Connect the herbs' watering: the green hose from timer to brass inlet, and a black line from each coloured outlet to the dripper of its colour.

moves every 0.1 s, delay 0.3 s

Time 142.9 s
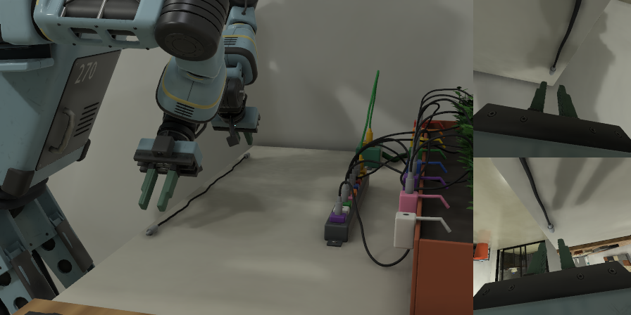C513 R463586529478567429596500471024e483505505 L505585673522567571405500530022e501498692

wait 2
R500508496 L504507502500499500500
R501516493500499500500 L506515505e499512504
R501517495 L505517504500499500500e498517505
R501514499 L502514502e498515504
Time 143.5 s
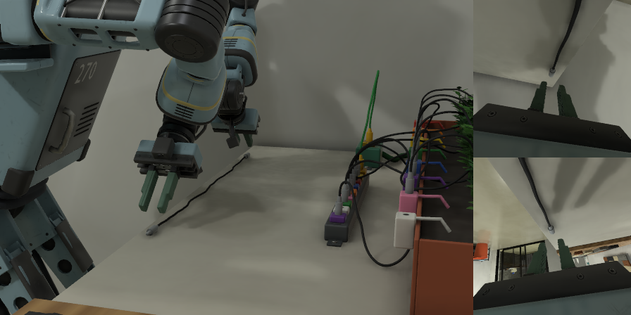C513 R463586529478567429596500471024e483506505 L505586673522567571405500530022e501499692

R500511501 L500511500
R499508500 L499509500
R500505500
L500502500
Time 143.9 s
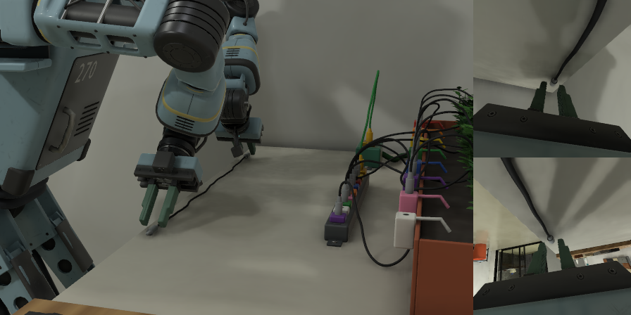C513 R464593527479567429596500472024e483510505 L507593675521567571404500528022e500506694

hold
hold
R500502500501500500476 L500502500499500501478
hold
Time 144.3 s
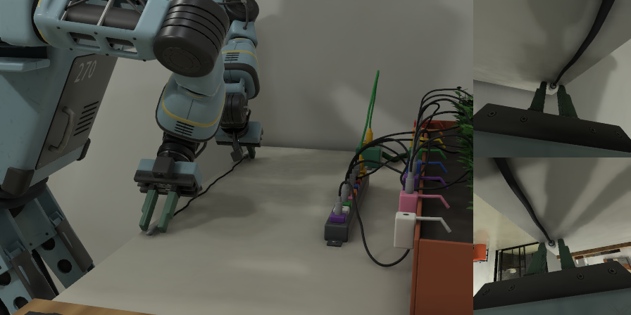C513 R463594527479566428596500472023e483510506 L507594674521566572404500528022e500506693

hold
hold
R499497501 L498498499
R501489502 L498489497
R504476503 L501475493
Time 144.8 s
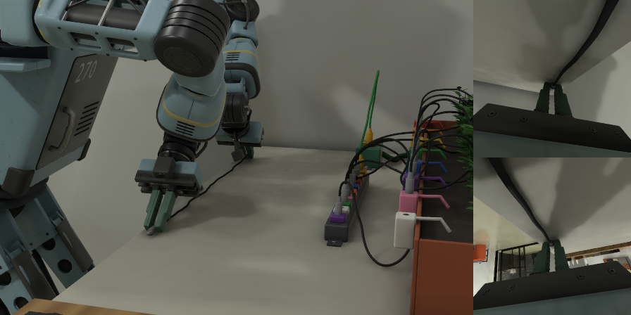C513 R464594527479567428596500472009e483510506 L508594674521567571404500528010e500506693

R508465504 L504464489
R513457502 L508457483
R520453498501501500500 L514452478499498500500
R526454492503503499500e487461480 L520452473497496501500e501470492
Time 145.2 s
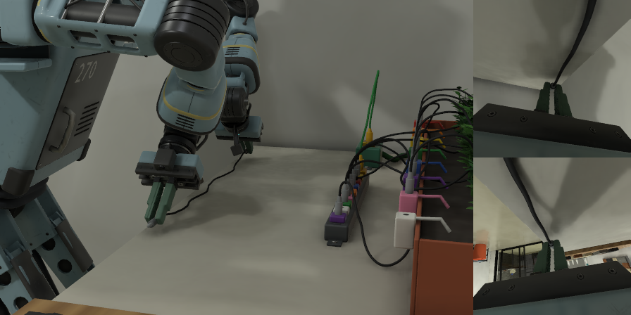C513 R465587528479567429596500472008e482504504 L507586672521567571404500528010e500500694

R530457487506506498500e482464474 L525454470494494502500e500471488
R534463483508508497500e477471468 L529460467491492502500
R537469480510510496500 L533465464489491502500
R540474477511510494500 L536470463488490501500e503479478
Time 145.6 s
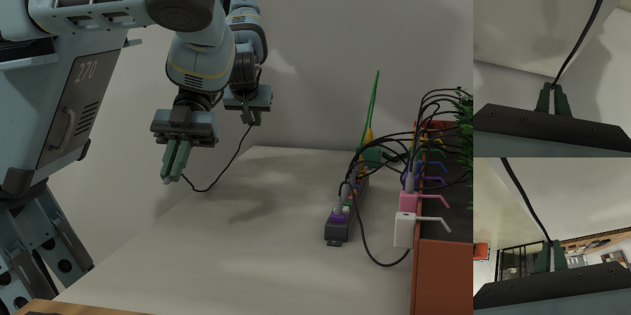C513 R475566526478570432595500469008e477488495 L514566662517570569403500524010e500488691

R542478473512511494500 L538474462487489501500e504483474
R543480471512511493500 L540476460486489500500e506493474
R544484469511511493500 L541480459486489500500e508501470
R545486468511511492500 L542482459486488499500e508503466
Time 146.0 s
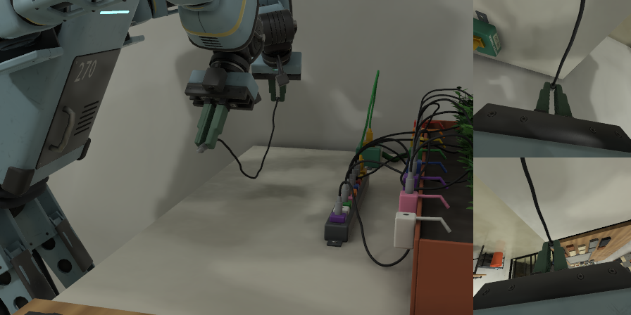C513 R491553517474581448589500455008e466481482 L529550646506581558400500510010e501480681

R543489467511512491500 L541486459486488498500
R541490467511512490500e494502493 L539487458486488497500
R538492469510512490500e497502496 L535489459486488497500
R535493470510512490500e499504497 L532491461486488496500
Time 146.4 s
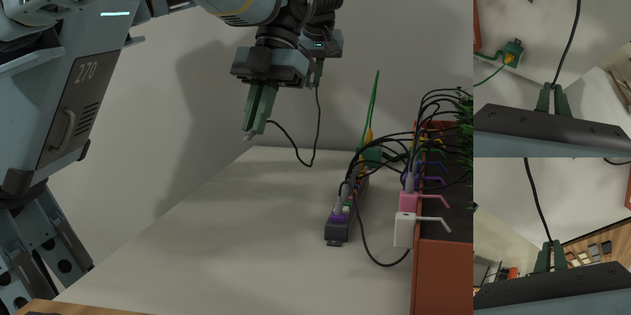C513 R511546503475592469580501440008e461483476 L547542627496592539400499492010e505481666

R531496473509512489500 L527495463487488495500
R527496476508511489500 L523496464488488495500
R524497478508511489500 L521496465488489495500
R526497475509514486500 L519498458485487493500
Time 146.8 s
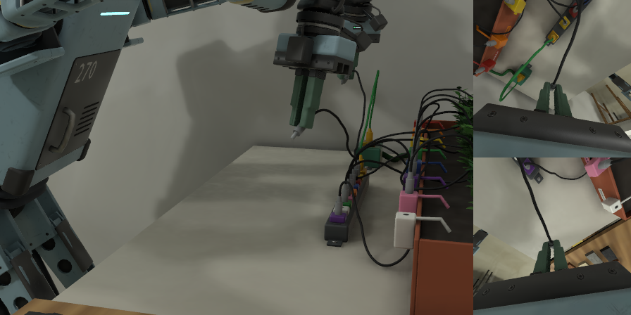C513 R527542489486598488567501426008e460484474 L561537609495598517403499474010e505486648

R528497471510517483500 L517500448482483490500
R526496473510518481500 L512502446482482489500
R520496478508516482500 L505504450485484489500
R516496483506514484500e484504487 L499505454486485489500
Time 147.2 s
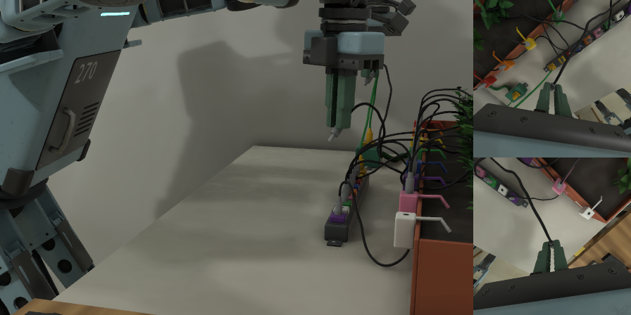C513 R538540477504600502551500414008e458488472 L570535591502600495410500456010e503490633

R515497485505515483500e482503486 L493507451485484488500
R515496486505517481500e478505484 L487510447485483487500e501495509
R513498487504517481500e478506485 L481514446487484486500
R511500488502515481500 L478516449488485485500
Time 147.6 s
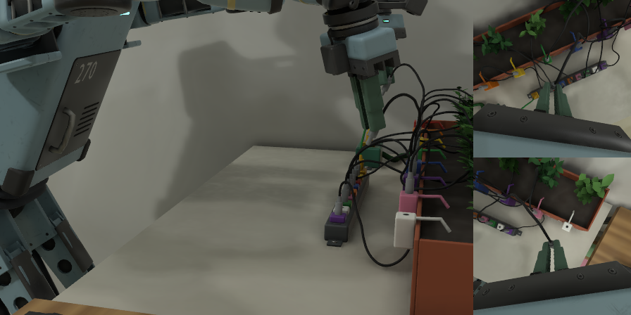C513 R547539468532594509529500404008e451490466 L571537569522594475424501435010e504490637

R509505491501513484500 L475523454490487487500
R508509494501511487500 L473530459492489490500
R506515496500507492500 L472536465495493493500
R503523497500503496500 L471544472498497497500
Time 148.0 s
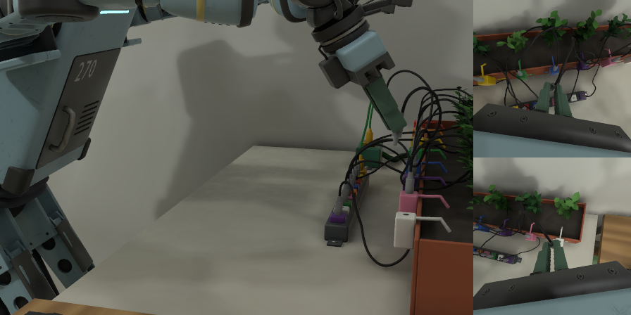C513 R552538462559581502505499400008e442493460 L563543546548581467442501418010e502488632

R502527499 L475545482499499499500e493520480
R501529500 L480543491e497524488
R501524501e504505501 L485534497e500525497
R501516501 L490523500e501522501
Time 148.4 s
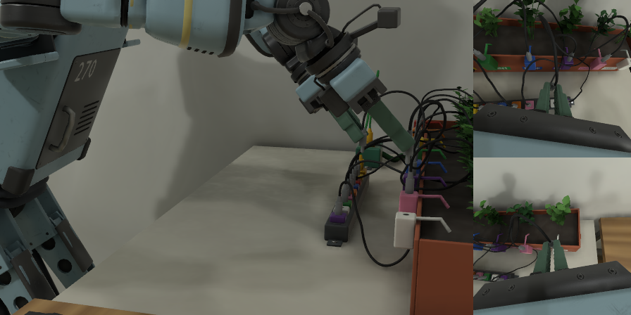C513 R554546460567574497496500400008e441498459 L550560531557575466449500414010e498496620

R500508500 L495513501e501514502
L499506501
R499502499
R500500500
